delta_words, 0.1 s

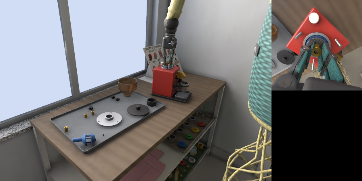R 208 313 1136, -1 100 -1, 100 1 -8, 22. Base. Camera 1327, 0 42 91, 100 -1 0

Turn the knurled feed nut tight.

R up 2 away 1 cw 25 open 10 B500500500
